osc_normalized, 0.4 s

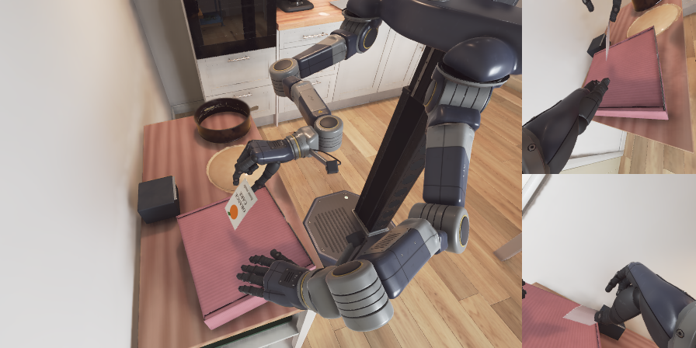R 593 199 242, 70 8 -71, 71 -1 70, 30, tips 15 8 126, 16 63 123, 6 44 69, -10 40 62, -21 40 56. L 559 425 127, -2 3 -100, -65 75 4, 28, tips 56 -104 74, 27 -143 97, 4 -150 106, -18 -145 97, -40 -123 85. Base. Camera 641 588 694, -16 -66 -74, -96 28 -4

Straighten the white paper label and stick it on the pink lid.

[0.133, 0.187, -0.071, 0.001, -0.002, 0.020, 0.57, 0.002, 0.040, -0.008, -0.002, -0.043, -0.004, 0.000, 0.000, -0.017, 0.001, 0.005, -0.018, -0.004, -0.003, -0.012, 0.111, -0.011, -0.053, -0.004, 0.008, 0.014, 0.42, 0.000, 0.000, 0.000, 0.000, 0.000, 0.000, 0.000, 0.000, 0.000, 0.000, 0.000, 0.000, 0.000, 0.000, 0.000, 0.000, 0.000, 0.000]
